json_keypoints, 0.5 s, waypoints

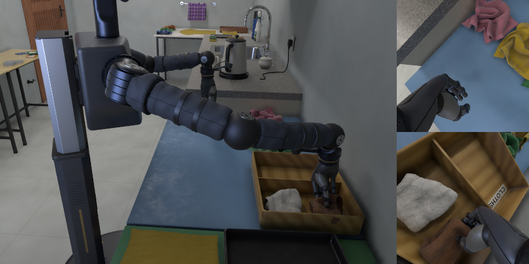R 610 -466 45, -9 -60 -79, 29 75 -60, 14, tips 15 34 124, 21 64 125, 4 63 125, -13 63 122, -27 65 110. L 500 209 127, -29 -61 -74, -45 -59 67, 14, tips 15 -32 124, 21 -61 125, 4 -62 125, -12 -62 121, -28 -64 109. Base. Camera -46 -1079 670, 32 84 -43, 94 -35 2
{"right": {"points": [620.3, -393.7, 140.1, 604.7, -478.6, 55.1, 614.8, -453.0, 34.6], "thumb": [15.4, 34.2, 123.7], "index": [20.9, 63.8, 125.1], "middle": [4.1, 63.3, 125.0], "ring": [-12.8, 62.7, 121.8], "little": [-27.3, 65.2, 109.7]}, "left": {"points": [535.8, 281.6, 215.6, 492.8, 198.7, 138.5, 508.1, 218.8, 115.7], "thumb": [14.8, -32.4, 124.4], "index": [21.2, -61.4, 125.2], "middle": [3.7, -61.5, 125.5], "ring": [-12.4, -61.9, 121.4], "little": [-27.5, -63.8, 109.0]}, "base": [0.0, 0.0, 0.000]}

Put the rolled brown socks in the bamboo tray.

{"right": {"points": [613.0, -412.1, 150.7, 600.7, -486.1, 52.2, 622.1, -434.2, 29.2], "thumb": [14.6, 18.4, 124.0], "index": [20.9, 75.7, 125.2], "middle": [4.1, 75.5, 125.1], "ring": [-12.9, 76.5, 121.6], "little": [-27.3, 78.3, 109.3]}, "left": {"points": [536.0, 281.8, 215.5, 493.0, 199.0, 138.2, 508.1, 218.9, 115.7], "thumb": [14.9, -32.5, 124.4], "index": [20.8, -61.1, 125.0], "middle": [3.7, -60.7, 125.1]}, "base": [-0.1, 0.0, 0.001]}
